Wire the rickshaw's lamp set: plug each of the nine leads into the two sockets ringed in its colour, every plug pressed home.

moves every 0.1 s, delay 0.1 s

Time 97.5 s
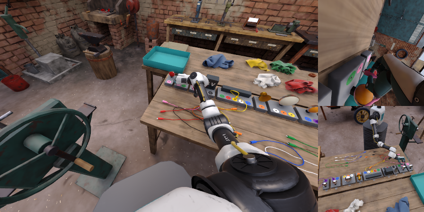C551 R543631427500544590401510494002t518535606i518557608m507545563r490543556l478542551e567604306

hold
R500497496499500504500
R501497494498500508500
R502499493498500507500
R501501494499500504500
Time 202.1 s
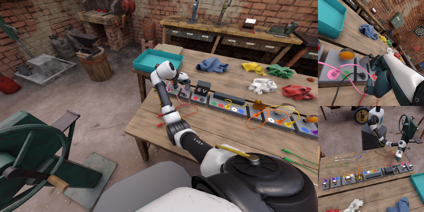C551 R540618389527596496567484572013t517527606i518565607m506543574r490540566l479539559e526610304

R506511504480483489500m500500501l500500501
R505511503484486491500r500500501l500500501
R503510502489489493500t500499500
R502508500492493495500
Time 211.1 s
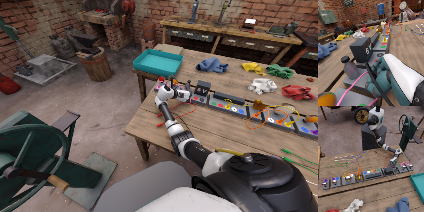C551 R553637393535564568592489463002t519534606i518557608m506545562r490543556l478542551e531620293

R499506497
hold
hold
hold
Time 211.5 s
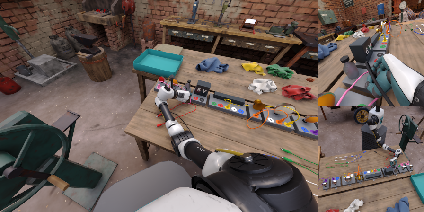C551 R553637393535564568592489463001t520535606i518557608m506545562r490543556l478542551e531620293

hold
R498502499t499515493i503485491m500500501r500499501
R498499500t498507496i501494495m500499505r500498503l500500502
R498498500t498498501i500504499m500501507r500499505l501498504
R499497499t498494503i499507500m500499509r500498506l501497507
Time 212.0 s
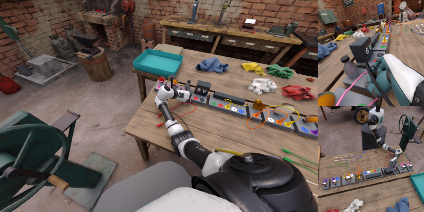C551 R553637393535565568592489463001t519535606i519557608m506545564r490542557l478542551e531620294

R499493498501500502500t498494503i499507501m500499507r500499504l501498506
R499487497503500504500t499495500i499506500
R499484496503500506500t500499499i500502500m500500502r500500502
R499485497503500506500m500500501l500500501
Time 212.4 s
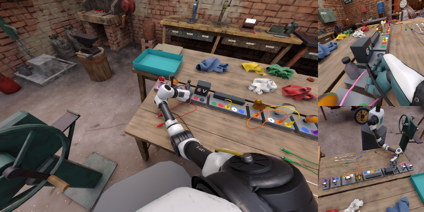C551 R553635393533565569593492463011t517529608i518565608m506543573r490541562l479539558e531620293

R499490498502500504500i500499500r500500502
Ri500499500r500500502
R500498499
hold
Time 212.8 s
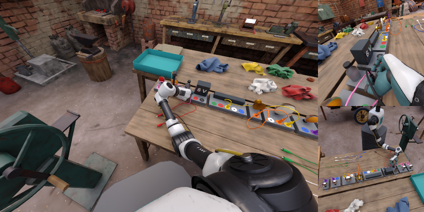C551 R553632392529565571593499463010t518529607i518565608m506543574r490541565l479539559e532620293

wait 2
R500497499t500505500i500495500
hold
R500497499i501495500
Ri501495500
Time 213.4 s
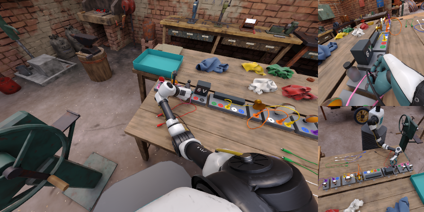C551 R553631392529565571593499463005t518533607i518561608m506543574r490541566l479539559e532620293

Rt500501500i501495500
Rt500498499i500499499
Rt500502498i500497498m500500499
Rt500503500i500499500m499500500
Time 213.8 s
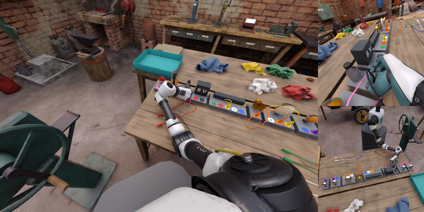C551 R553631392529565571593499463002t518533606i519557607m506543574r490541566l479539559e532620293

Rm500500501
Rt500500501m500500501
R499500499t500504498i500495498m500500499r500500499l500500499
R499502499t501508495i502491495m500500497r500500497l501500497
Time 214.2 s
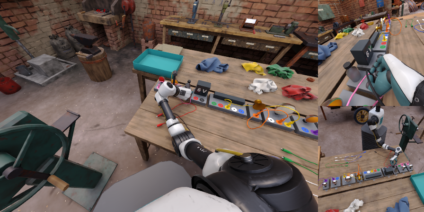C551 R553631392529565571593499463000t518536606i519556608m506543574r490541565l478539559e532620293

R500504499t501511494i502490494m500500497
R500507499i502490494m500500497r500500497
R501509499m500500497r500500497l501500498
R501511499m500500497l501500498
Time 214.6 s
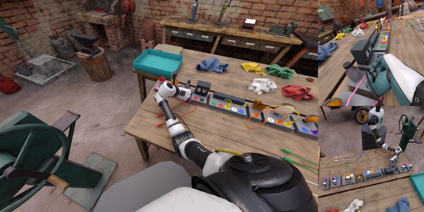C551 R553632393529564571593499463000t519537605i520555607m506543570r490541562l479539556e532620293

R501512500m500500497r500500497l500500498
R499513500498500501500m500500497l500500498
R498513500m500500497r499501497l500500498
R497512499
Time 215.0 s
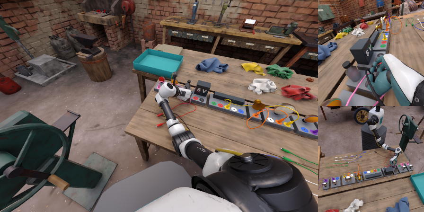C551 R553634394529564571593499463000t520537605i521555607m506543567r491540559l479539554e533620294

Rt499509496m500500497l500501498
hold
Rm500501498r500501499l500501499
hold
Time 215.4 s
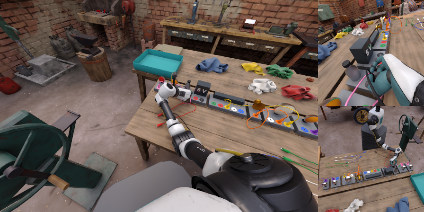C551 R553634394529564571593499463000t520537605i521555606m506544564r490541557l479540552e532620294

R498508498m500501499r500501499
R498503498t498502499i499496498m500500502r500500501l500500501
R498498497t496490502i497509501m500499507r500497503l500499503
R498497495t497482502i497519501m500498508r500499505l501499507
R497496493t497482503i497522501m500499508r500499505l501499506
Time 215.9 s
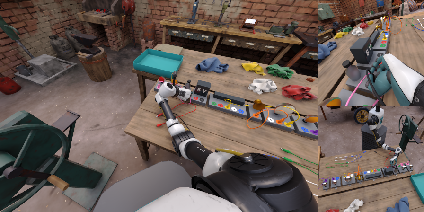C551 R553633393529565570593499463003t518533605i519558607m506543567r490540559l478540553e532620293

R495492489t498487501i498515500m500500505
R494488484t499495500i499505500m500501503r500500502l500500502
R491484477r500500502
R490481475r500500502
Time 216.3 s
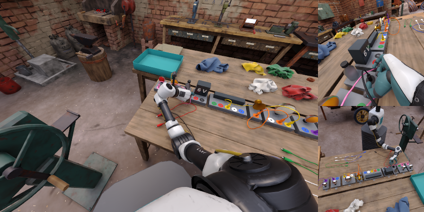C551 R551631389529565570593499463028t516518607i516577608m506543574r490540563l479539559e531622290

R492486482t500500499r500500502
R497494492
Rr500500501
hold
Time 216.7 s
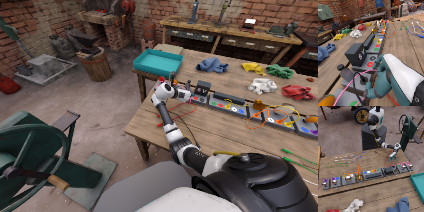C551 R549626382529565570593499463027t516518606i516576608m506544574r490540565l478539559e530624286

hold
hold
R496491490499499500500
R493487481496497500500
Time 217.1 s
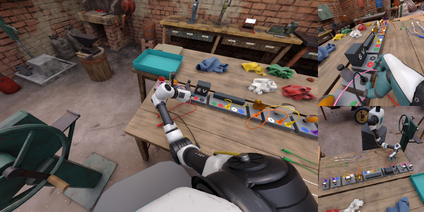C551 R549627382529565570593499463027t516518606i516576608m506544574r490540566l478539559e530624286

R497491477490491502500
R504500480484486504500
R510509488479481504500
R512515495477477504500
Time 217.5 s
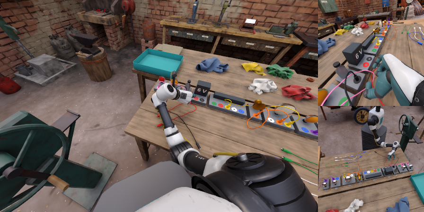C551 R548625374516577562597497477027t516518606i516576608m506544574r490540566l478539559e534627282

R512518499477473503500
R510517500478472503500
R508515498479471502500
R505512496480471502500
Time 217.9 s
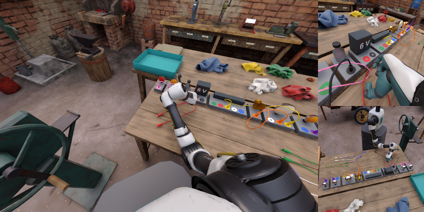C551 R552634373494593535599500516027t516518606i516576608m506544574r490540566l478539559e548626282

R503510493481470501500
R502508491483469501500
R501506489484469501500
R501505488484468501500
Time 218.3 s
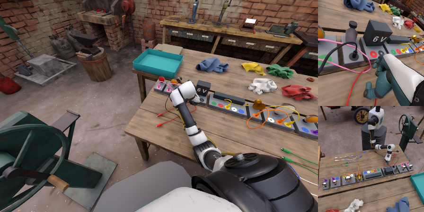C551 R553638369484598508586509550027t516518606i516576608m506544574r490540566l478539559e558624283

R500504486485468501500
R500503484486468501500
R499502482487468501500
R499501481487467502500
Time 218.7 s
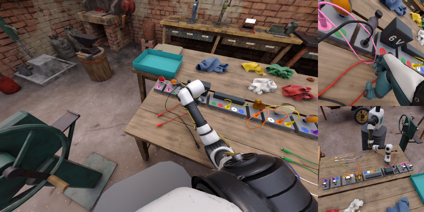C551 R553641363486597480555525580027t516518606i516576608m506544574r490540566l478539559e571620283

R499500480487467502500
R499499479488467502500
R499499478489467503500
R500498477489467504500
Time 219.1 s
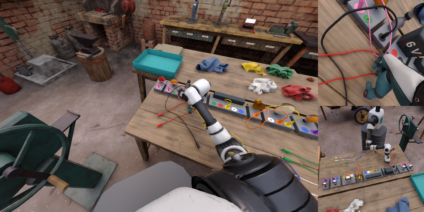C551 R554641354499591458513541590027t516518606i516576608m506544574r490540566l478539559e581615282

R500497476489467505500
R500496476489467505500
R500496475489467506500
R500496474490467507500
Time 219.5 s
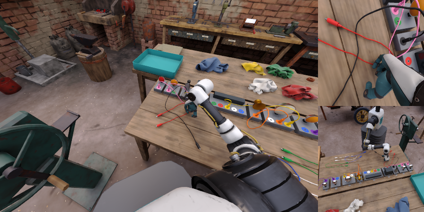C551 R555641344517584448469554578027t516518606i516576608m506544574r490540566l478539559e590608282

R500495473490468509500
R500494472490468510500
R500493473490468511500
R499493472490468512500
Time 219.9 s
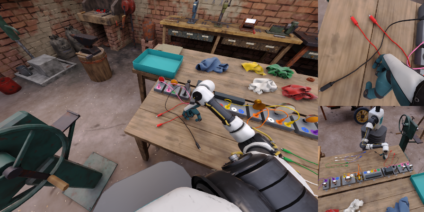C551 R556639332534579449429557541027t516518606i516576608m506544574r490540566l478539559e600599282

R499492471490469514500
R499492471490471515500
R498490471490472517500
R498490470489472518500
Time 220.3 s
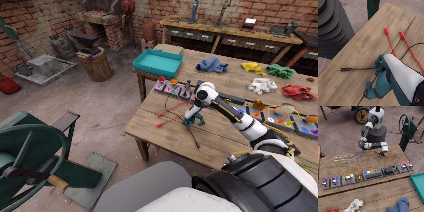C551 R556636320540580454410543497027t516518606i516576608m506544574r490540566l478539559e606590281

R497490471490474519500
R497491472490476519500
R497493476492480517500
R497496480493485514500
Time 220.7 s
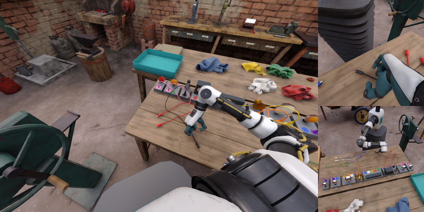C551 R555633309534583457410516459027t516518606i516576608m506544574r490540566l478539559e609584281

R498500485495490511500
R499504489496494507500
hold
R499501498
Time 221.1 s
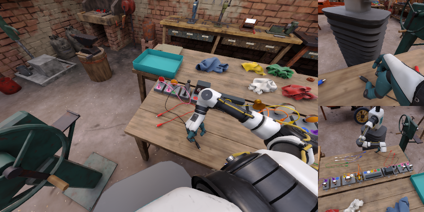C551 R554633304529585456415501447027t516518606i516576608m506544574r490540566l478539559e610584280

R499499499500500500500
hold
hold
hold
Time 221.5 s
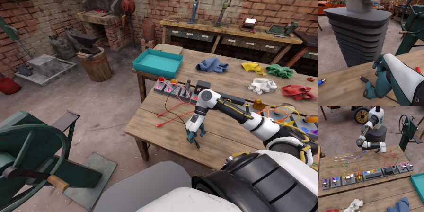C551 R554634303528585455415500447027t516518606i516576608m506544574r490540566l478539559e610585280

hold
R499499500
R499500501
hold
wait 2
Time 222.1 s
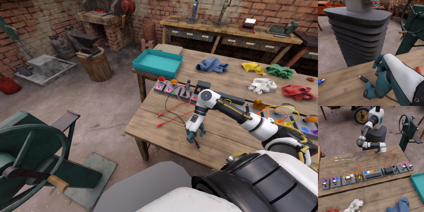C551 R554634303528585455415500447027t516518606i516576608m506544574r490540566l478539559e609586280

R496487503500502500500
R491479507500505500500
R483485515500513500500
R478499521500519500500
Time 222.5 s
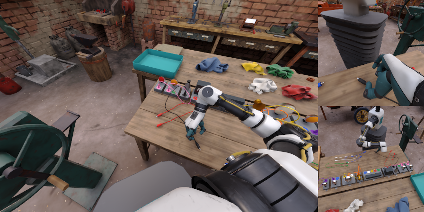C551 R551629307524585453411500454027t516518606i516576608m506544574r490540566l478539559e609584282

R480510519500515500500
R485514513500508500500
R491510506
hold
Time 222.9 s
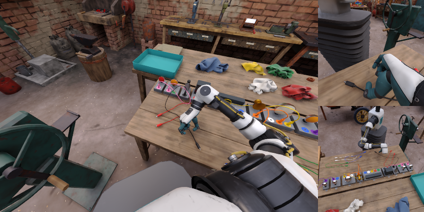C551 R544634312517585449405500468027t516518606i516576608m506544574r490540566l478539559e602596282

hold
hold
hold
hold
B495496500
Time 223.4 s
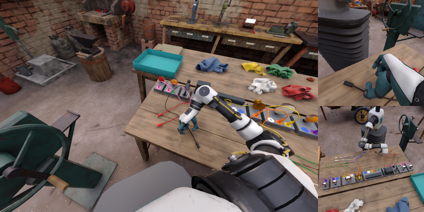C551 R544634313517585450405500468027t516518606i516576608m506544574r490540566l478539559e602596282

B487490499
B479484499
B477482499
B481485499
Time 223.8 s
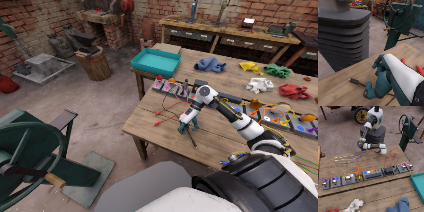C551 R545634312517585450405500468027t516518606i516576608m506544574r490540566l478539559e602595282

B489492499
hold
hold
hold
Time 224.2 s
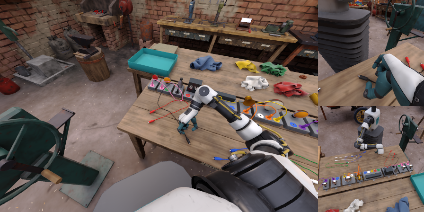C551 R543634313517585450405500468027t516518606i516576608m506544574r490540566l478539559e601596282

hold
hold
hold
hold
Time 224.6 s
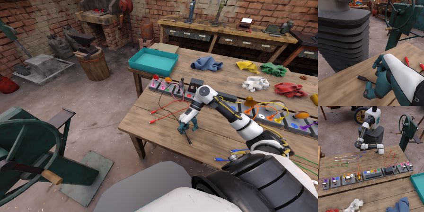C551 R544634313517585450405500468027t516518606i516576608m506544574r490540566l478539559e602596282

hold
R500507493t500502500i500496500
R503516487500499500500t501510500i500495500
R504522485t501507500i500495500
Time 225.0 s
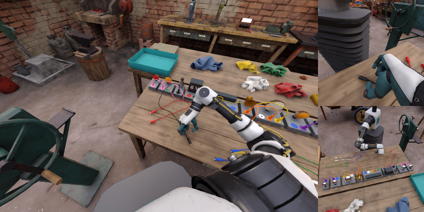C551 R545637310517585450406500467023t516520606i516573608m506544574r490540566l478539559e603596280

R503522488t501503500i501495500
R502519491i500495500
R501515493i500496500
R500511495t500502500i500498500
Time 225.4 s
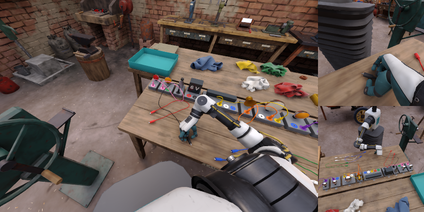C551 R546646306517585450406500467017t517524606i517567608m506544574r490540566l478539559e603599275

R500507497
R500503499t500504499i501495498m500500499r500500499
Rt500502500i500499500m500500501r500500501
Rt500504499i501495498m500500499r500500499l500500499
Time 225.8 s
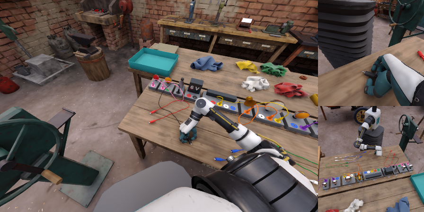C551 R546648306518585450406500467012t517527606i518564607m506543573r490540565l478539559e602601274

Rt500501500i500502501m500500501r500500501l501500500
Rt500500501
Rt500500501i500501501l500500501
Rt500504501i500496501
